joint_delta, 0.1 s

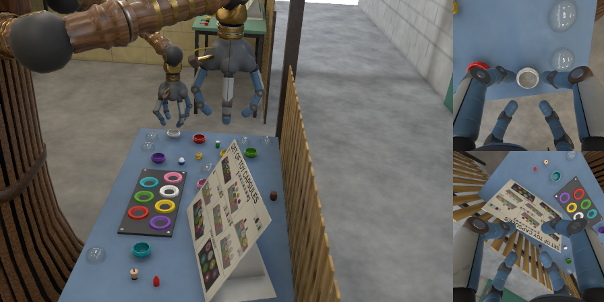R joints 61 101 -80 100 102 -98 -49, 667 -367 481, 0 0 -100, 0 100 0, 71, tips 0 -45 179, 45 0 179, 0 45 179, -45 0 179. L joints 85 77 -120 127 61 -75 84, 439 392 83, 0 0 -100, -82 -58 0, 70, tips 0 45 179, 45 0 178, 0 -45 178, -44 0 178. Torso joints 480. Base. Camera 668 -1421 950, 0 87 -49, 100 2 5

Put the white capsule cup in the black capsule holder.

R505494498511496503504500t500500500i500500500m500500500r500500500 L499493493493491503499501t500500500i500500500m500500500r500500500 B500500500
